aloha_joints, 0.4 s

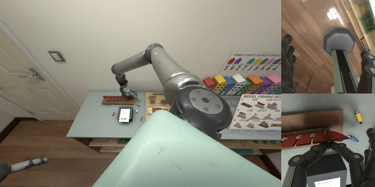R joints 90 45 -123 75 -66 7 -96, 538 -414 88, -11 -8 -99, -78 -61 14, 0, tips 0 -9 144, 23 78 145, 0 8 147, -23 82 144. L joints 125 45 -122 127 -71 15 -103, 431 222 303, 0 0 -100, 0 -100 0, 126, tips 0 76 145, 23 -74 147, 0 -74 147, -23 -74 147. Torso joints 841. Base. Head -51 49. Camera 104 -61 765, 41 -51 -75, -78 -63 0
[2.183, 0.792, -2.136, 2.214, -1.236, 0.269, -1.793, 1.00, 0.000, 0.076, 0.145, 0.023, -0.074, 0.147, 0.000, -0.074, 0.147, -0.023, -0.074, 0.147, 1.577, 0.787, -2.151, 1.316, -1.147, 0.125, -1.680, 0.00, 0.000, -0.009, 0.144, 0.023, 0.078, 0.145, 0.000, 0.008, 0.147, -0.023, 0.082, 0.144, 0.841, 0.000, 0.000, 0.000, -0.889, 0.850]

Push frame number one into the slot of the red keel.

[2.183, 0.792, -2.136, 2.214, -1.236, 0.269, -1.793, 1.00, 0.000, 0.076, 0.145, 0.023, -0.074, 0.147, 0.000, -0.074, 0.147, -0.023, -0.074, 0.147, 1.577, 0.787, -2.151, 1.317, -1.147, 0.125, -1.680, 0.04, 0.000, -0.014, 0.144, 0.023, 0.079, 0.145, 0.000, 0.011, 0.146, -0.023, 0.083, 0.143, 0.841, 0.000, 0.000, 0.000, -0.887, 0.850]
